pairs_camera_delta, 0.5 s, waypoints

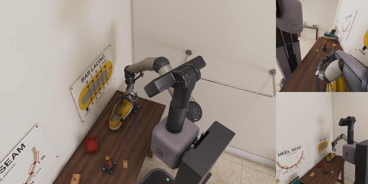R -12 57 1230, 52 82 23, -58 54 -61, 0, tips 15 32 91, 16 42 92, 5 37 55, -8 36 49. Base. Camera 1098, 0 -69 -73

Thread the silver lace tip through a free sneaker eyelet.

position x=+33 y=-32 z=-110 rotation rx=+0.4 ry=+14.3 rz=-12.3 thumb thumb_x=+3 thumb_y=+22 thumb_z=-16 index index_x=+5 index_y=-18 index_z=-16 middle middle_x=+0 middle_y=+0 middle_z=-1 ring ring_x=+0 ring_y=+0 ring_z=-1 | base forward=+0 left=+0 turn_left=+0.0
